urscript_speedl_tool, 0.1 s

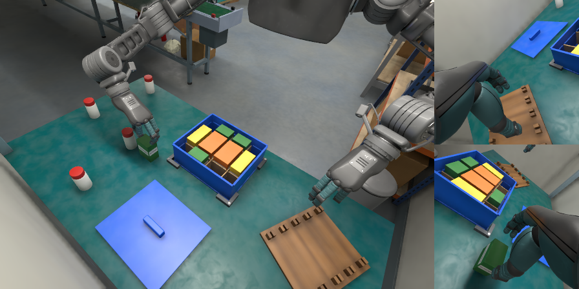R -187 518 497, -1 100 0, 78 1 -62, 69, tips 15 5 125, 24 89 126, 6 89 126, -10 40 66. L 301 452 275, 0 100 -1, 82 0 57, 70, tips 15 -4 124, 24 -89 126, 7 -89 126, -10 -40 66. Base. Camera 630, 6 74 67, 100 -8 0

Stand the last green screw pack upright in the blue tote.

speedl(in_tool([0.001, 0.008, 0.070, 0.00, 0.00, 0.00]), a=5) # right
rq_move(71) # right
set_thumb([0.000, 0.000, 0.000]) # right
set_index([0.000, 0.000, 0.000]) # right
set_middle([0.000, 0.000, 0.000]) # right
set_ring([0.000, 0.000, 0.000]) # right
speedl(in_tool([0.000, 0.000, 0.000, 0.00, 0.00, 0.00]), a=5) # left
rq_move(70) # left
set_thumb([0.000, 0.000, 0.000]) # left
set_index([0.000, 0.000, 0.000]) # left
set_middle([0.000, 0.000, 0.000]) # left
set_ring([0.000, 0.000, 0.000]) # left
set_base([0.000, 0.000, 0.00])
